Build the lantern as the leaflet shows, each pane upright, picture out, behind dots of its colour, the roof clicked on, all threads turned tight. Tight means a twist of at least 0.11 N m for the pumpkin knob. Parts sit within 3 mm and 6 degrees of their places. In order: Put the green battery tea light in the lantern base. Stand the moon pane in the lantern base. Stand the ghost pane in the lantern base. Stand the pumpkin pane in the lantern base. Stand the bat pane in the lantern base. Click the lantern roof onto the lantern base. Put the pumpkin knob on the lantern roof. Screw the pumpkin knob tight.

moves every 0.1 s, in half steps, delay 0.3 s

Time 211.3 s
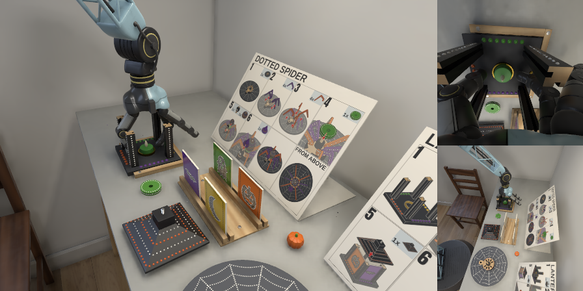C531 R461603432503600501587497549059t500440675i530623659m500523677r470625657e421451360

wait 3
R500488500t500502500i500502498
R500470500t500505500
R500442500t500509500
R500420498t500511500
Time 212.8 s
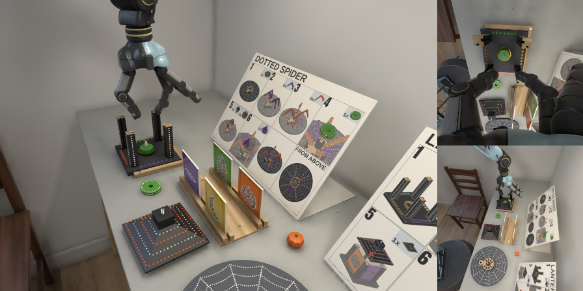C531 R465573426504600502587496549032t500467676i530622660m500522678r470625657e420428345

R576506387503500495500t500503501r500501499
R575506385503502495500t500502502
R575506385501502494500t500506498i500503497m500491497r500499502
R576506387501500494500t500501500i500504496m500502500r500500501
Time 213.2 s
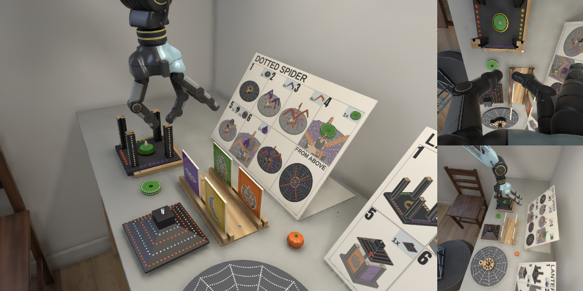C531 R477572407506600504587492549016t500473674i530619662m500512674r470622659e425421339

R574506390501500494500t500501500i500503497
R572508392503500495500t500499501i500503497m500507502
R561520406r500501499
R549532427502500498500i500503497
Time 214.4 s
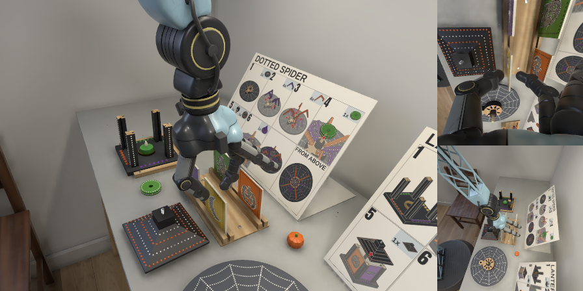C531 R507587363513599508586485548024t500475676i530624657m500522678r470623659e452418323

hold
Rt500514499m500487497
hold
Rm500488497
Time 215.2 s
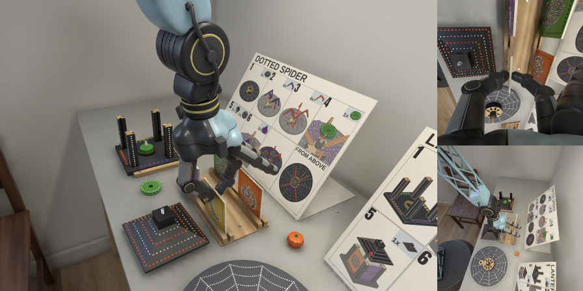C531 R507588363513599508586484548001t500487675i530625657m500511675r470623659e452419323

Rt500512497m500486494
Rt500514495m500484492
Rt500515493
hold
hold
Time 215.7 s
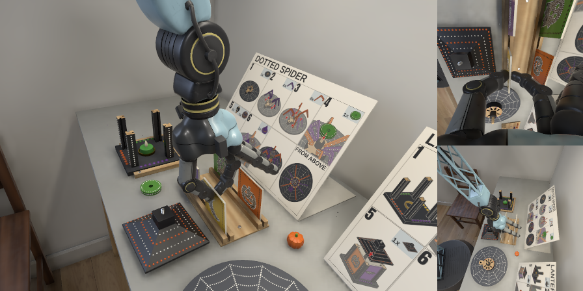C531 R507588363513599508586484548000t500488677i530625657m500509677r470623659e452419323

R500488500
R500472500
R500450502
R495434503500494498500
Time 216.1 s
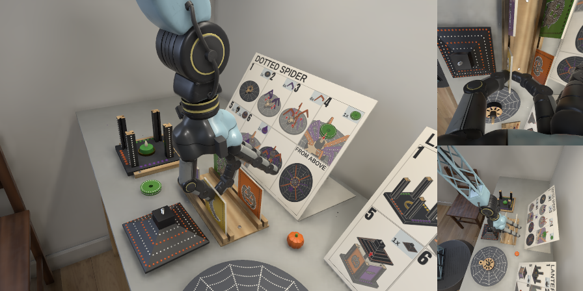C531 R507588363513599508586484548000t500489676i530625657m500510677r470623659e452419323

R476418511500476500500
R453414520498454502500
R432430530498434502500
R418456541498420502500
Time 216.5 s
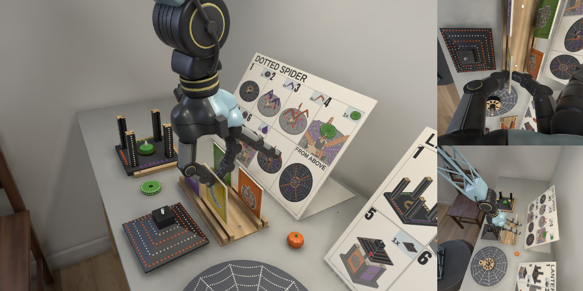C531 R506577364514599509585484550000t500489676i530625657m500510677r470623659e448413320

R414476548498410502500
R420482550498408502500
R428484557499406504500
R435486564497406505500
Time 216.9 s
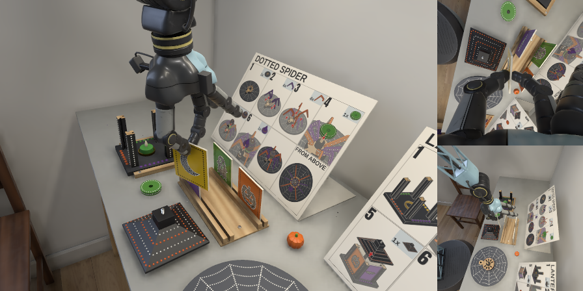C531 R492564370508599513552485584000t500489676i530625657m500510677r470623659e443404309

R445486570496406503500e533520510
R449486573498404502500e532524518
R454486578498404502500
R463486583498406502500
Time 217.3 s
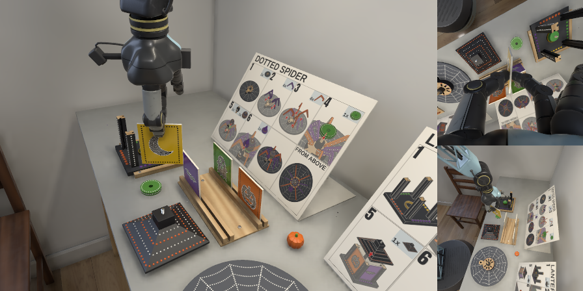C531 R478561382498599512489487599000t500489676i530625657m500510677r470623659e447404305

R470486585498406502500
R477486588500406500500
R484486593500408500500
R493486597500408498500
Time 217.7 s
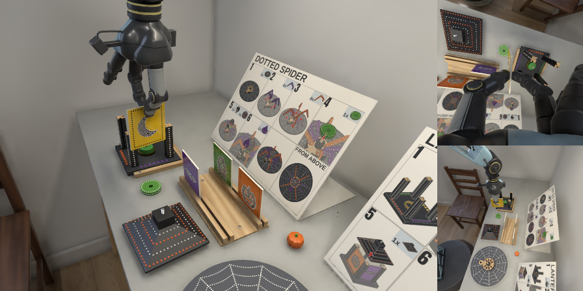C531 R469558398490599506429489570000t500489676i530625657m500510677r470623659e454409310

R502488602500410498500
R508490600500412498500
R510496592500422498500
R510506580502432498500
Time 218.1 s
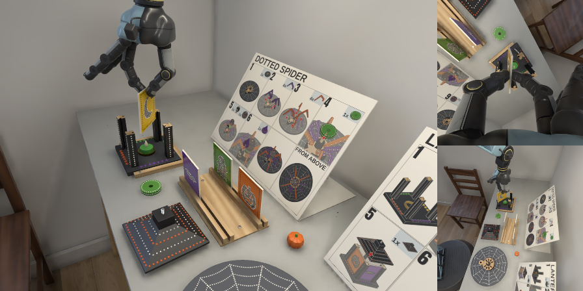C531 R466555416489599498401490511000t500489676i530625657m500510677r470623659e461421320

R505516556502452498500
R505522534502472498500
R503516514502488498500
hold
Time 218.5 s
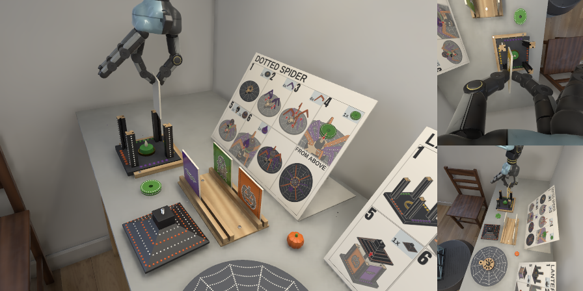C531 R468554434492599493409490459000t500489676i530625657m500510677r470623659e465437333

R498498500502500500500
hold
hold
R505504497
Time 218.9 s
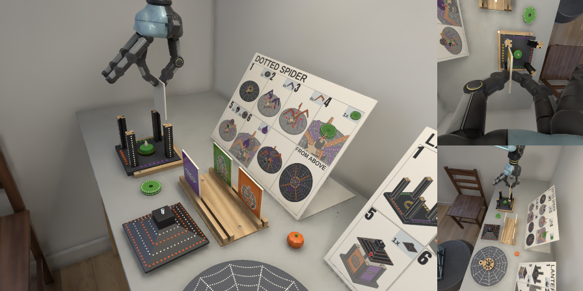C531 R469557437494600492413491452000t500489676i530625657m500510677r470623659e465443337

R507510496
R507512496
R502510500
R498506502
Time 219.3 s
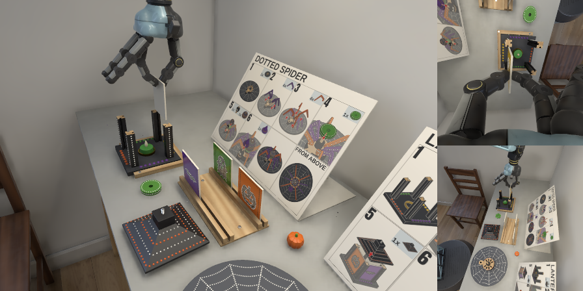C531 R469557437494600493413491452000t500489676i530625657m500510677r470623659e465442336

R498504502
R498508502
R500510500
R500508500
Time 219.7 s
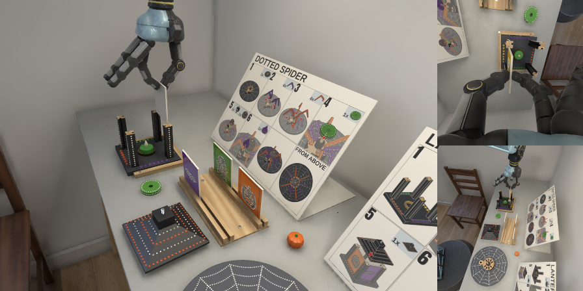C531 R470559437494600493413491452000t500489676i530625657m500510677r470623659e466444337

R500502500
hold
hold
hold
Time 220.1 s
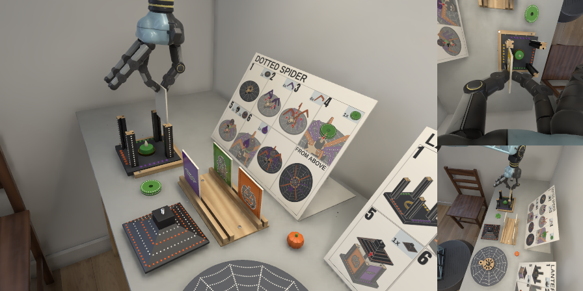C531 R470561437494600493413491452000t500489676i530625657m500510677r470623659e466444337

R501520496504500501500
R500542492508500500500
R500566492
R499576496504500501500
R500580500
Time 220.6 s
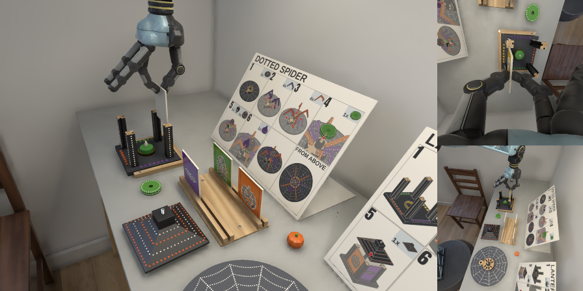C531 R470564437493600494413491452000t500489676i530625657m500510677r470623659e466445337

R502572498
R500550498
R498532500
R500512500
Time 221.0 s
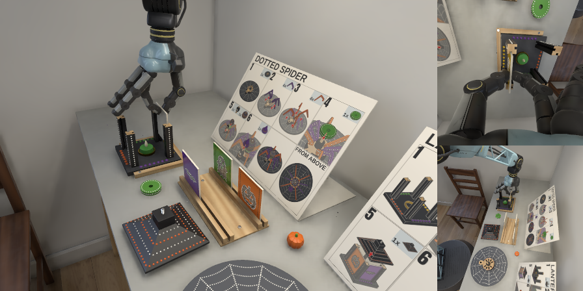C531 R470579436493600496413492452000t500489676i530625657m500510677r470623659e469450339

hold
hold
Rt500500499m500496499r500501499
R500498500t500501500m500499500r500501500
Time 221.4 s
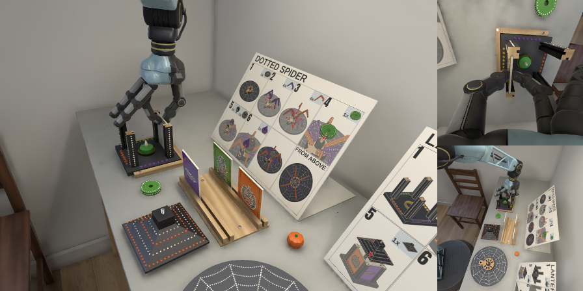C531 R470585436493600497413492452000t500489676i530625657m500510677r470623659e470454341

Rt500499500m500501500
hold
Rt500500499m500501499
Rt500499500r500501499
Rt500495500m500505500
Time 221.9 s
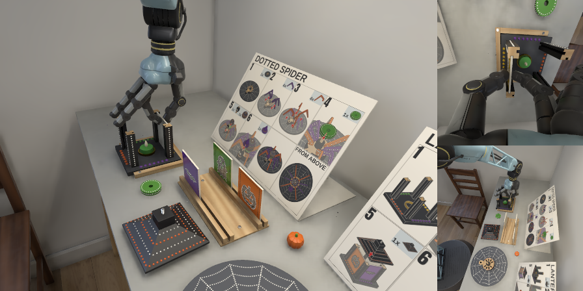C531 R470584436493600497413492452002t500487676i530625657m500512677r470622659e470454340

Rt500489500m500511501r500502498
Rt500489499m500511501
R500494500m500507501r500503497
R500484500t500496500m500502501r500504497
R502466498t500499500r500504496
R505446495r500503497
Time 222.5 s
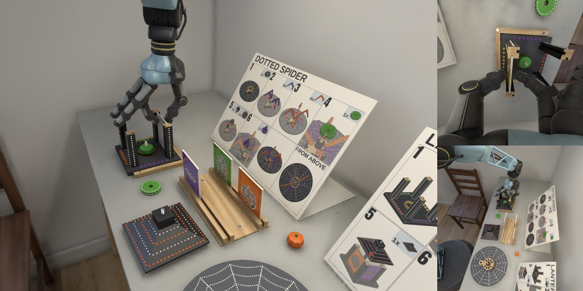C531 R470584436493600497413492452019t500479676i530625657m500521677r470621660e470454340

R517438484
R539450468
R565472446
R584494428500502500500
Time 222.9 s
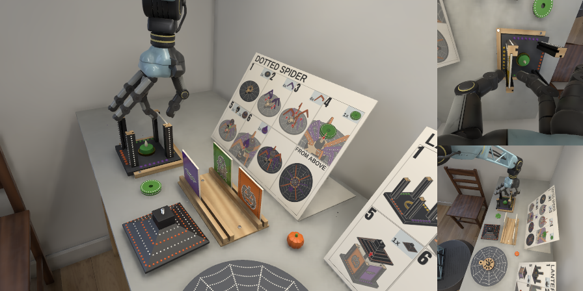C531 R470578436493600497413493451025t500475676i530625657m500523678r470624657e469450338

R596506418500502498500
R601510413
R601510413
R601510413
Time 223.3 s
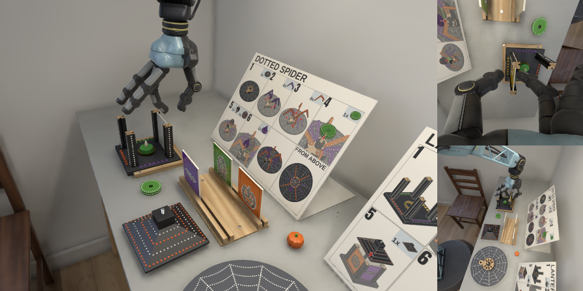C531 R482571426494600497413493452025t500475676i530625657m500523678r470624657e475443329

R591516423
R570530439500500498500
R546542462
R519548482
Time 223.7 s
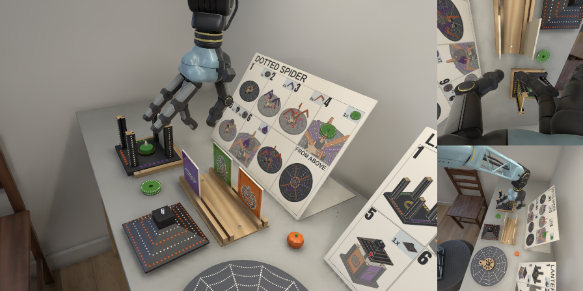C531 R502574408494600497412494452025t500475676i530625657m500523678r470624657e484440317

R505546495
R498542500
R500532500
hold
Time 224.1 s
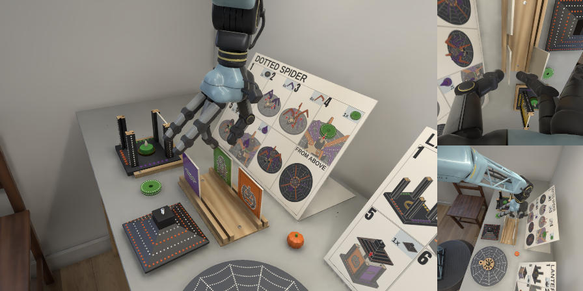C531 R512581399495600497412494452025t500475676i530625657m500523678r470624657e490443312

hold
hold
hold
R498504502
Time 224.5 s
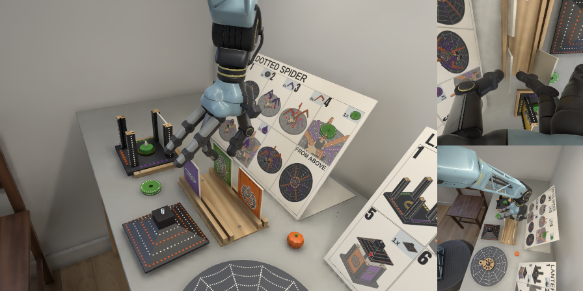C531 R513588399495600497412494452025t500475676i530625657m500523678r470624657e491447314

R498508502
hold
hold
hold
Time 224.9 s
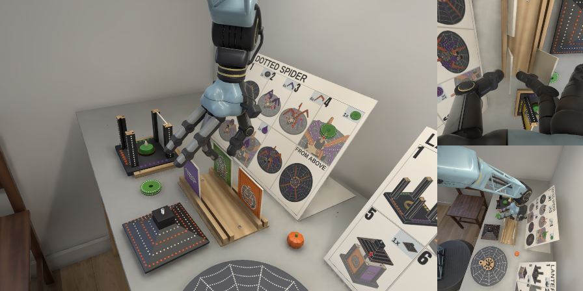C531 R512588399495600497412494452025t500475676i530625657m500523678r470624657e491447314

hold
hold
Rt500514499m500487497
hold
Rm500487497
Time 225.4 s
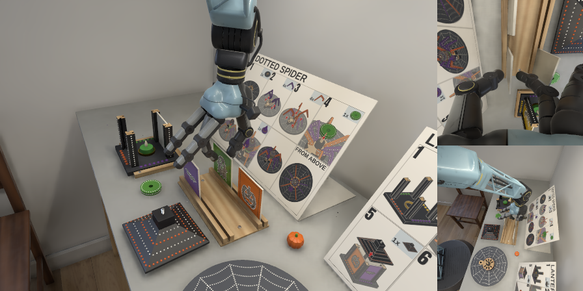C531 R512589400495600497412494452025t500475676i530625657m500523678r470624657e491447315

Rm500489497
Rt500504500m500489497
Rt500506499m500487496
Rt500509498m500486494
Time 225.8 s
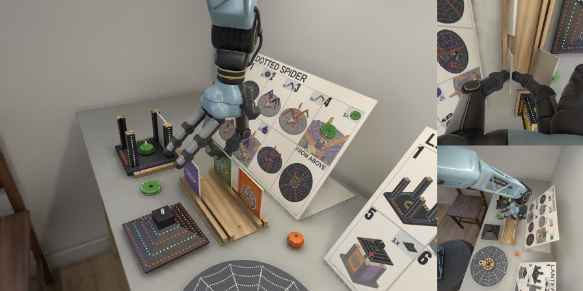C531 R512589400495600497412494452001t500487675i530625657m500511676r470624657e491447315

Rt500512496m500484492
Rt500514494
Rt500516493
hold
hold
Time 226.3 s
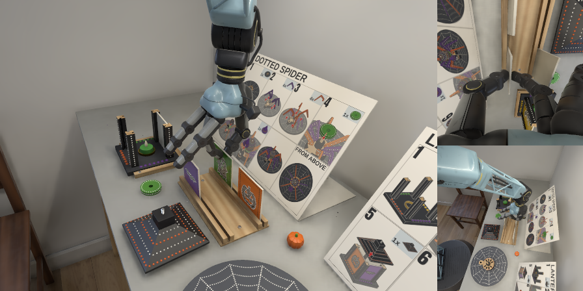C531 R512588400495600497412494452000t500487676i530625657m500509676r470624657e491447315

R500488500
R500470500
R500446500
R495430503500504502500
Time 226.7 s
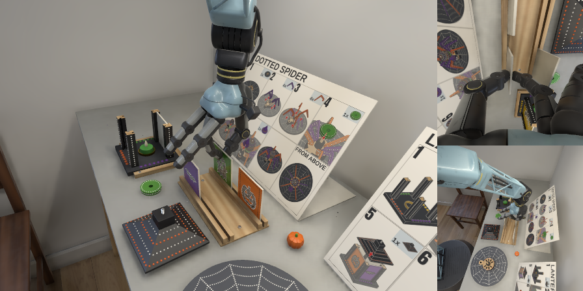C531 R512589400495600497412494452000t500489676i530625657m500510676r470624657e491447315

R480412514500516502500
R462404526498530502500
R433418544498546502500
R413442556500562502500
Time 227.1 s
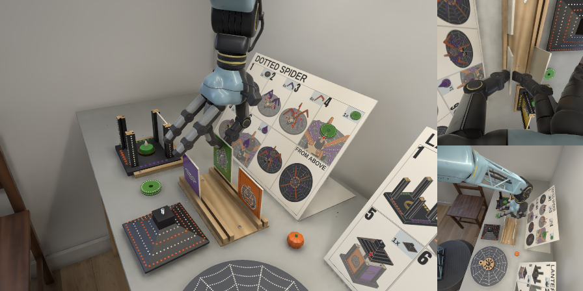C531 R512579400495600498412494453000t500489676i530625657m500510676r470624657e489442312

R403460564500570502500
R399460567500574502500
R399462567500574502500
R399462567500574502500
